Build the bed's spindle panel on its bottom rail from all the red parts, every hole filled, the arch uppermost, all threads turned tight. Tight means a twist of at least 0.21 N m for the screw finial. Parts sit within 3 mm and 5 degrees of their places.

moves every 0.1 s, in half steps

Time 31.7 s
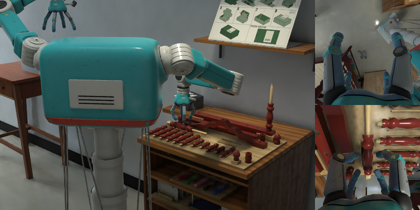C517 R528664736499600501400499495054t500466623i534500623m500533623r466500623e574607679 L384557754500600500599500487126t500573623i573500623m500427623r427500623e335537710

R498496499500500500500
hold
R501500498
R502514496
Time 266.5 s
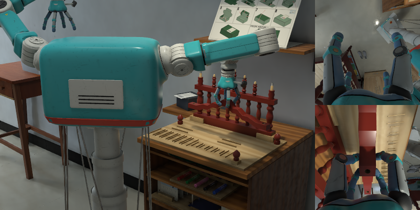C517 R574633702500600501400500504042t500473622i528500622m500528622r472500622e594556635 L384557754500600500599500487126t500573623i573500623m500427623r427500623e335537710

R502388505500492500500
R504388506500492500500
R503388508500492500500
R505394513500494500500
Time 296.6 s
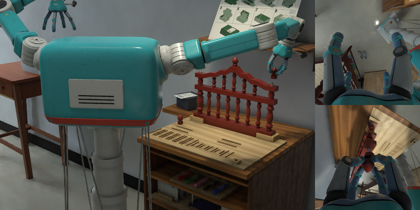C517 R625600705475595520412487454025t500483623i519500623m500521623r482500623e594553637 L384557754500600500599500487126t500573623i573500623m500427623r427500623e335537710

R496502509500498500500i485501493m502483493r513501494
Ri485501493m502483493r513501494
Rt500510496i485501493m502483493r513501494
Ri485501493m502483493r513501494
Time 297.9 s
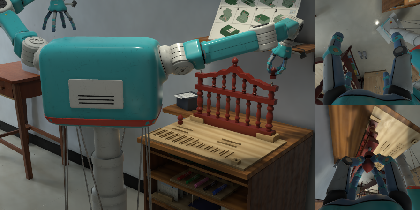C517 R625600706475595520413487453025t500483623i519500623m500521624r482500623e594554638 L384557753500600500599500487126t500573623i573500623m500427623r427500623e335537710

R498504499502500501500i484501493m502483492r513501494
R498508499i484501493m502483492r513501494
R499508497502500501500i484501492m502483492r513501494
R499508497i484501492m502483492r513501494
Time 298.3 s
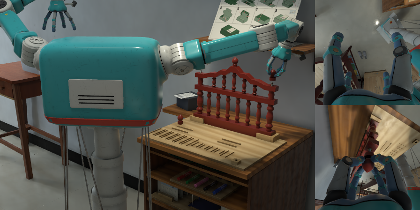C517 R625602706475594521413487453025t500483623i519500623m500521624r482500623e594554637 L384557754500600500599500487126t500573623i573500623m500427623r427500623e335537710

R500510500502500501500i484501492m502483492r513501494
R500510500i484501492m502483492r513501494
R498510499502500501500i484501493m503483492r512501494
R498508499i484501493m503483492r512501494
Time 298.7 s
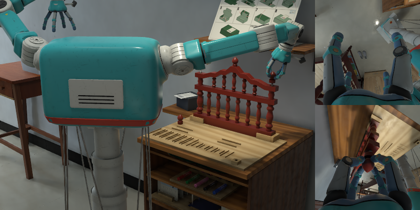C517 R625605706474594522413487453025t500483623i519500623m500521624r482500623e594555637 L384557754500600500599500487126t500573623i573500623m500427623r427500623e335537710

R499508497i484501493m503483492r512501494
R499510497i484501492m503483492r513501494
R500510500i484501492m503483492r513501494
R500506500i484501492m503482492r513501494
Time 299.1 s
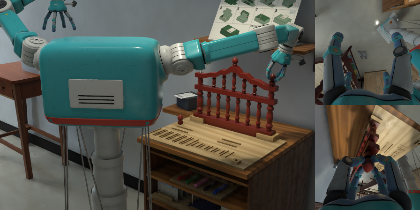C517 R625607706474594522413487453025t500483623i519500623m500521624r482500623e594555636 L384557753500600500599500487126t500573623i573500623m500427623r427500623e335537710

R499496497t501511495i483501492m503481491r514501494
Rt501512494i482501491m503480490r516501492
R500498500i482501491m503480490r516501492
Ri482501491m503480490r516501492
Ri482501491m503480490r516501492
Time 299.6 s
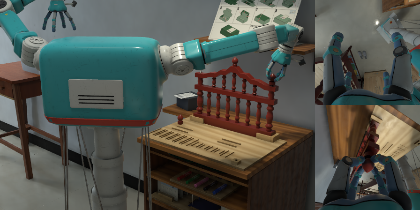C517 R625607706474594522413487453025t500483623i519500623m500521624r482500623e594555636 L384557753500600500599500487126t500573623i573500623m500427623r427500623e335537710

Ri482501491m503480490r516501492
Rt501511495i483501492m502482491r514501493
Rt500505498i492501497m501491497r507501498
Rt500499500i501500500m500501500r499500500
Rt500498500i502500500m500502500r498500500
Rt500497500i503500500m500503500r497500500
Rt500496500i503500500m500503500r496500500
Rt500492500i507500500m500506500r493500500
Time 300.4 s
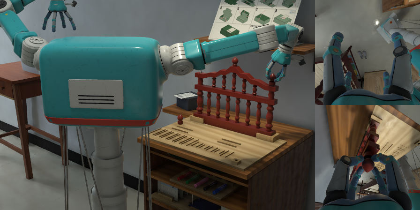C517 R625607706474594522413487453032t500479624i522500623m500524624r479500623e594555637 L384557753500600500599500487126t500573623i573500623m500427623r427500623e335537710

Rt500494500i505500500m500503500r495500500
Ri503500500
hold
hold
hold
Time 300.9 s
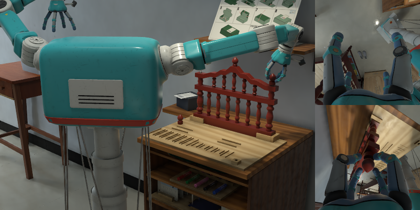C517 R625607706474594522413487453041t500473624i527500623m500527624r474500623e594555637 L384557753500600500599500487126t500573623i573500623m500427623r427500623e335537710

R499496497496498494500
R498496499490498487500
R498496499485498483500
R496496500482498480500
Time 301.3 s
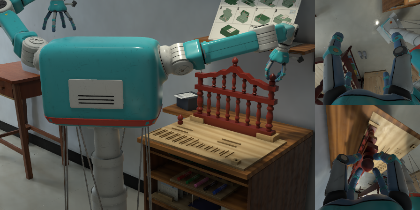C517 R625607706483598514412492453041t500473624i527500623m500527624r474500623e594555637 L384557753500600500599500487126t500573623i573500623m500427623r427500623e335537710

R497496501481498477500
R498496499483498478500
R498496499486500481500
R498496499490500487500
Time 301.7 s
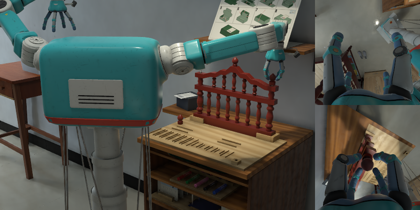C517 R625607706498600502412500453041t500473624i527500623m500527624r474500623e594555639 L384557753500600500599500487126t500573623i573500623m500427623r427500623e335537710

R497498501494500493500
R498498499
hold
hold
Rt500506500i495500500m500493500r506500500
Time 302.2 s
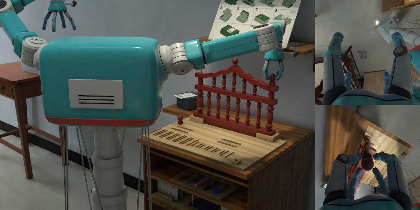C517 R624607706500600501412500453040t500473624i527500623m500527624r474500623e594555639 L384557753500600500599500487126t500573623i573500623m500427623r427500623e335537710

R501496498500502500500
R501496498500514500500t500506500i495500500m500493500
R501498498500532500500t500506499i494500499m500493499r506500499
R499498497500554500500t500506500i494500500m500495499r506500500
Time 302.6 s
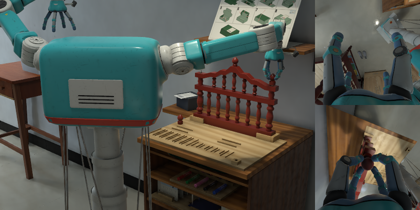C517 R625607706500600501407500463028t500479624i521500623m500521624r479500624e594555639 L384557754500600500599500487126t500573623i573500623m500427623r427500623e335537710

R499498497500576500500t500501500m500498499r501500500
R501500498500588500500t500505497i495500497m500491496r506500497
R501500498500592500500t500510494i487500493m500484492r514500492
R501500498500592500500t500514493i484500491m500480490r519500490
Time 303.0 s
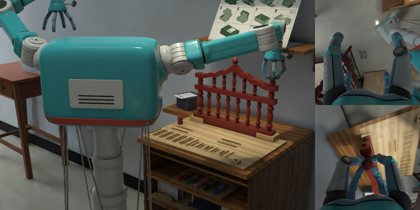C517 R625607706500600501405500532026t500481623i519500623m500520623r480500623e594555639 L384557754500600500599500487126t500573623i573500623m500427623r427500623e335537710

R501498498501592498500t500513494
R501498498501594498500i485500493r517500492
R499498497500594500500
R499498497500594500500
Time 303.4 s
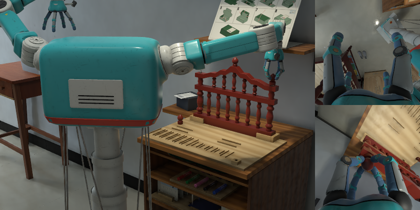C517 R625607706500600501441500580025t500481623i519500622m500520623r481500623e594555639 L384557753500600500599500487126t500573623i573500623m500427623r427500623e335537710

R500500500500592500500
R501500498500592500500
R501500498500592500500
R501500498500594500500i484500492m500480490r518500491
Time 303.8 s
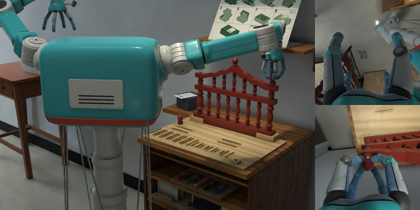C517 R625607706500600500514500599025t500481623i519500622m500519623r481500623e594555639 L384557753500600500599500487126t500573623i573500623m500427623r427500623e335537710

R501500498500594500500t500514493i482500491m500478489r520500490
R501498498500592500500
R501500498501592498500
R501500498501594498500
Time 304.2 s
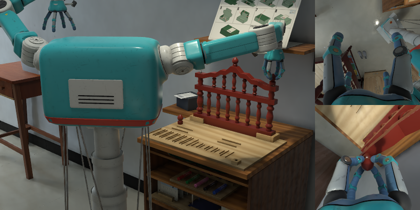C517 R625607706500600500574499567025t500481623i519500622m500519623r481500623e594555639 L384557754500600500599500487126t500573623i573500623m500427623r427500623e335537710

R501498498500594500500
R501498498500592500500
R500500500500592500500
R501500498501594498500
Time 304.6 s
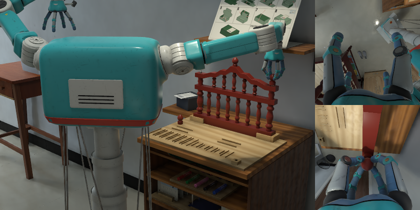C517 R624607706500600500600500504025t500481623i519500622m500519623r481500623e594556640 L384557754500600500599500487126t500573623i573500623m500427623r427500623e335537710

R501498498501594498500
R501498498500592500500
R501498498502572501500
R499498497500536500500
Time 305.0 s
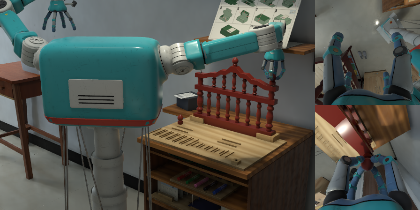C517 R625607706500600501587501451025t500481623i519500622m500519623r481500623e594556639 L384557754500600500599500487126t500573623i573500623m500427623r427500623e335537710

R499498497
R500498500500500500500
hold
Rt500512494i485500493m499482491r517500492
R501498498500496500500t500505498i493500497m500492497r507500497
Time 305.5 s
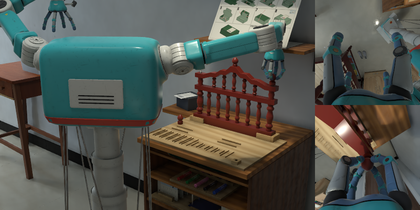C517 R625607706500600500585500448025t500481623i519500622m500519623r481500623e594556640 L384557754500600500599500487126t500573623i573500623m500427623r427500623e335537710

R501498498500492500500t500499500i501500500m500501500r499500500
R499498497500474500500t500498500i502500500m500502500r498500500
R499498497500452500500t500497500i503500500m500503500r497500500
R501498498500426500500t500497500i503500500m500503500
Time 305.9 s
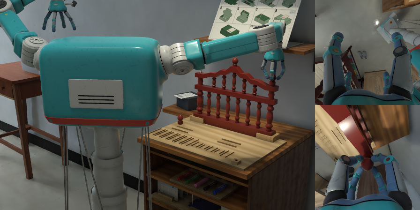C517 R624607706500600500594500466030t500478623i522500623m500522624r478500623e594556639 L384557754500600500599500487126t500573623i573500623m500427623r427500623e335537710

R501498498502404501500r498500500
R501498498502394501500i501500500m500502500r499500500
R499498497500392500500r499500500
R498498499499390502500
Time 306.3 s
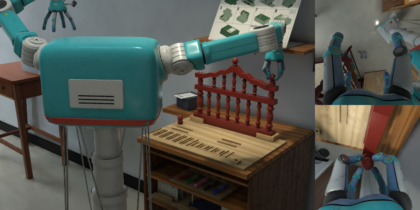C517 R625607706500600501592500539035t500476623i523500623m500524624r477500623e594556639 L384557753500600500599500487126t500573623i573500623m500427623r427500623e335537710

R500498500499388502500
R501498498500390500500i501500501
R499498497500390500500
R499496497500390500500i501500500
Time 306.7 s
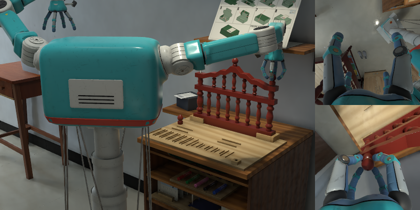C517 R625607706500600500534500594035t500476623i524500623m500524624r476500623e594557639 L384557754500600500599500487126t500573623i573500623m500427623r427500623e335537710

R500498500499390502500
R500498500499390502500e497494501
R500498500501390503500
R499496497502390501500
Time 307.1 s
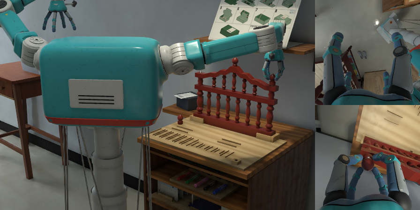C517 R625607706499600500464500593035t500476623i524500623m500524624r476500623e594556640 L384557754500600500599500487126t500573623i573500623m500427623r427500623e335537710

R499498497500390500500
R501498498500390500500
R500498500500390500500
R500496500502390501500
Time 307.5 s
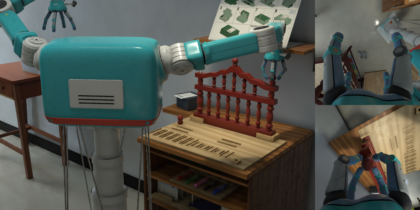C517 R625607706500600500404500527035t500476623i524500623m500524624r476500623e594557640 L384557754500600500599500487126t500573623i573500623m500427623r427500623e335537710

R499496497501390503500
R499498497499390502500
R501498498500392500500
R500498500500428500500
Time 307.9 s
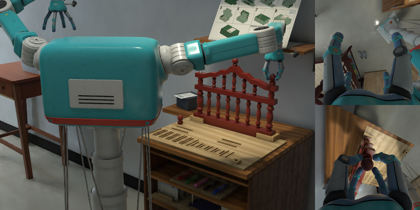C517 R625607706500600500414499448035t500476623i524500623m500524624r476500623e595557640 L384557754500600500599500487126t500573623i573500623m500427623r427500623e335537710

R500496500500470500500
hold
R501498498
R499498497t500503500i498500500m500496499r502500500
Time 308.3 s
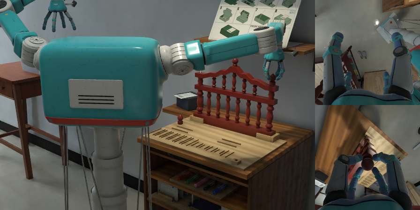C517 R625607706500600499422499437035t500476623i524500623m500524624r476500623e595557640 L384557753500600500599500487126t500573623i573500623m500427623r427500623e335537710

R499498497500502500500t500506500i496500500m500494499r505500500
R499496497500506500500
R501496498500520500500t500506500i496500500m500495500r505500500
R501498498501536498500t500500499i496500500m500501500r501500500
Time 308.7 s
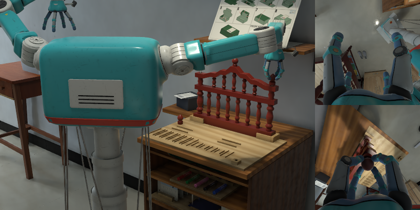C517 R625607706500600499418499443028t500480624i521500623m500521624r479500624e595557640 L384557754500600500599500487126t500573623i573500623m500427623r427500623e335537710

R499498497501562498500t500502499i499500500m500498499r502500499
R499498497501586498500t500507496i493500497m500491496r509500496
R501498498501598498500t500513495i486500494m500483493r516500493
R501498498500602500500t500516492i481500490m500479489r521500489
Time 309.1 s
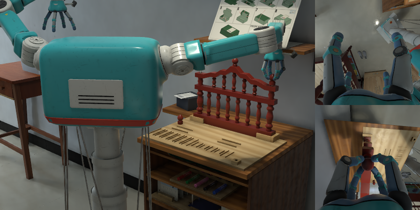C517 R624607706500600500401500488027t500481623i520500623m500521623r480500623e595557639 L384557753500600500599500487126t500573623i573500623m500427623r427500623e335537710

R499496497500604500500
R498496499499602497500t500515493r520500490
R500496500499602497500m500480490
R500496500501602498500
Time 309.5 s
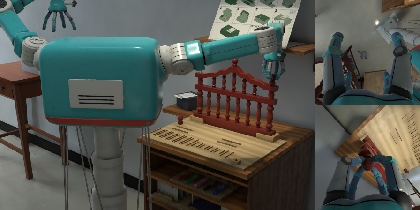C517 R625607706500600499426501567025t500482623i519500622m500520623r481500623e595557640 L384557753500600500599500487126t500573623i573500623m500427623r427500623e335537710

R499496497501602498500
R499496497501602498500
R501496498501602498500e499494502
R501498498501602498500
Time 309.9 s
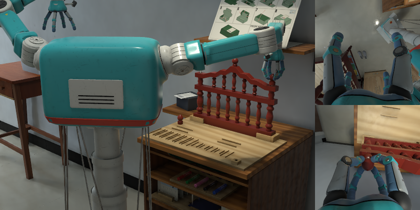C517 R624607706500600499492501600025t500482623i519500622m500520623r481500623e594557640 L384557753500600500599500487126t500573623i573500623m500427623r427500623e335537710

R501496498501602498500
R499496497500602500500t500511495i487500494m500485493r515500493
R499498497500602500500i488500495m500485494r514500494
R501498498499602497500
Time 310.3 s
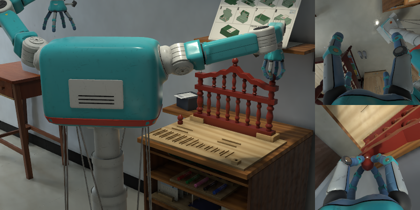C517 R624607706499600499563501577025t500481623i519500622m500520623r481500623e594557640 L384557754500600500599500487126t500573623i573500623m500427623r427500623e335537710

R501496498499602497500
R500498500501602498500
R501498498501602498500
R499498497501602498500
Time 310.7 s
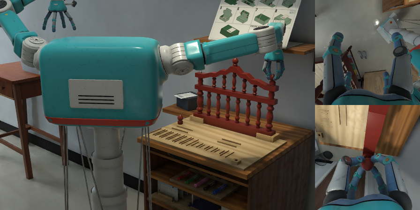C517 R625607706500600499599501512026t500481623i519500623m500520623r481500623e594557640 L384557754500600500599500487126t500573623i573500623m500427623r427500623e335537710

R499498497500602500500
R501498498500600500500
R501498498498568499500
R499498497498528499500
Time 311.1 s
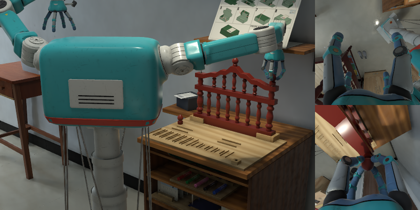C517 R625607706499600499586500449026t500481623i519500623m500520623r481500623e594557640 L384557754500600500599500487126t500573623i573500623m500427623r427500623e335537710

hold
hold
R501498498500496500500t500509496i489500495m499487494r513500494
R501498498500490500500t500504498i495500498m500494498r505500498
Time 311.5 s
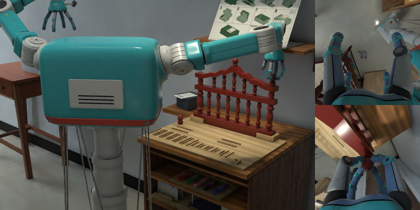C517 R624607706499600499585500448026t500481623i519500623m500520623r481500623e594557640 L384557754500600500599500487126t500573623i573500623m500427623r427500623e335537710

R501498498502470501500t500499500i501500500m500501500r499500500
R501498498502446501500t500498500i502500500m500502500r498500500
R501498498502420501500t500497500i503500500m500503500r497500500e500496500
R498498499499400502500t500497500i503500500m500504500r497500500
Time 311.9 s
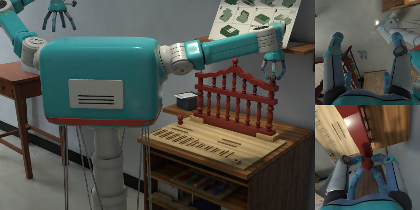C517 R625607706499600500597501474030t500479624i521500623m500522623r479500623e594556640 L384557753500600500599500487126t500573623i573500623m500427623r427500623e335537710

R498496499499392502500i503500500m500503500
R501496498501390503500t500498500i501500500
R501498498501390503500
R499498497501390503500
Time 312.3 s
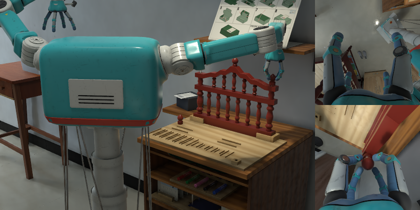C517 R625607706499600499580501560036t500476624i524500623m500525623r476500623e595557640 L384557753500600500599500487126t500573623i573500623m500427623r427500623e335537710

R498498499501390503500m500499500
R500496500501390503500
R500498500501390503500
R501498498502390501500e499496497
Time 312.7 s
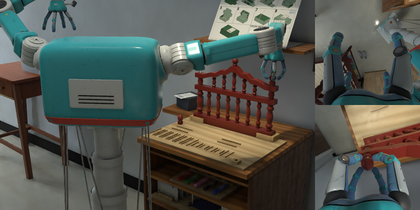C517 R624607706498600499521501598035t500476624i524500623m500524623r476500623e595558640 L384557754500600500599500487126t500573623i573500623m500427623r427500623e335537710

R501498498502390501500
R499496497501390503500
R499498497499390502500
R501498498500390500500
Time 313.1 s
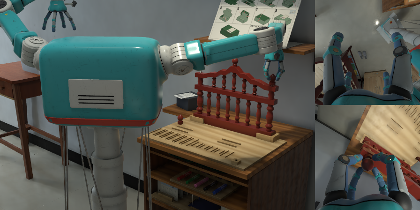C517 R625607706499600499434500576035t500476624i524500623m500524623r476500623e595558640 L384557753500600500599500487126t500573623i573500623m500427623r427500623e335537710

R500496500502390501500
R499496497501390503500
R499498497501390503500
R500498500501390503500e499496502
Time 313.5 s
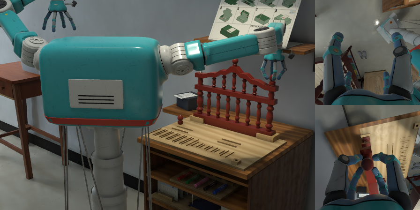C517 R624607705499600499401499514035t500476624i524500623m500524623r476500623e595558640 L384557753500600500599500487126t500573623i573500623m500427623r427500623e335537710

R500498500501390503500
R501496498502396501500
R499498497500436500500
R499496497500476500500
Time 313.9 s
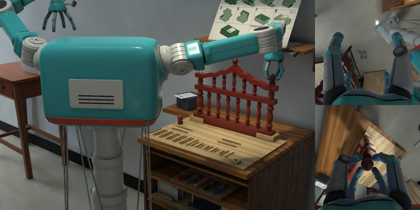C517 R624607706500600499420499440035t500476624i524500623m500524623r476500623e595557640 L384557753500600500599500487126t500573623i573500623m500427623r427500623e335537710

hold
hold
R500498500500504500500t500506500i497500501m500495500r505500500
R502498501500508500500i496500501r506500500
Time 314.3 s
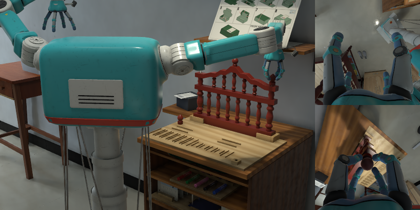C517 R624607706499600499421499439034t500476624i524500623m500523623r476500624e595557640 L384557753500600500599500487126t500573623i573500623m500427623r427500623e335537710

R502496501500522500500t500506499i495500500m500494499
R501496498501540498500t500502499i494500499m500499499r506500499
R499498497501568498500t500505498i495500498m500494498r505500498
R499498497499590497500t500509496i488500494m500487494r513500494
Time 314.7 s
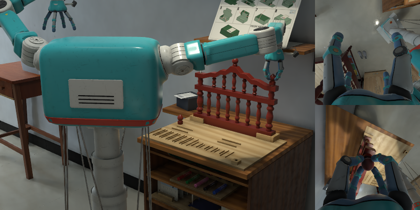C517 R625607706500600499410499457028t500480624i521500624m500522624r480500624e595557640 L384557754500600500599500487126t500573623i573500623m500427623r427500623e335537710

R501498498499600497500t500514494i481500491m500480491r519500490
R500496500499602497500t500515492i480500489m500478489r521500488
R498496499501602498500t500513494i483500492m500482491r518500491
R498496499501602498500t500510495i486500494m500485493r514500493
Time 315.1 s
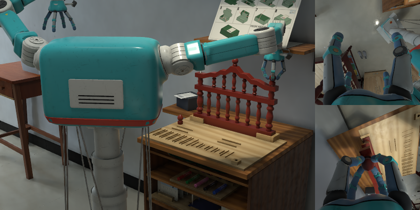C517 R625607706500600498404500530025t500482623i519500623m500520623r481500623e595558641 L384557754500600500599500487126t500573623i573500623m500427623r427500623e335537710

R499494497501602498500
R501496498499602497500
R501496498499602497500
R498496499499602497500
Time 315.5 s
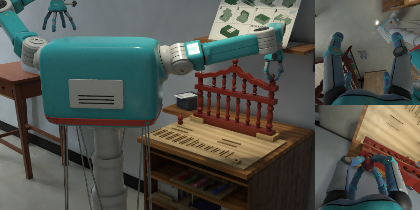C517 R625607706499600498460501591025t500481623i520500623m500520623r481500623e595558641 L384557754500600500599500487126t500573623i573500623m500427623r427500623e335537710

R498496499501602498500e498492499
R501496498501602498500
R501496498499602497500
R499496497499602497500
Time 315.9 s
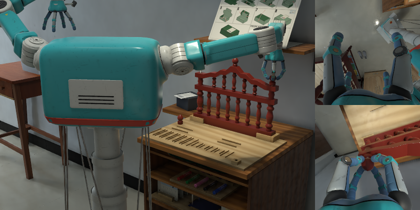C517 R625608706499600498534502594025t500481623i520500623m500520623r481500623e594557641 L384557754500600500599500487126t500573623i573500623m500427623r427500623e335537710

R498496499499602497500
R501496498499602497500
R501496498499602497500
R501496498499602497500
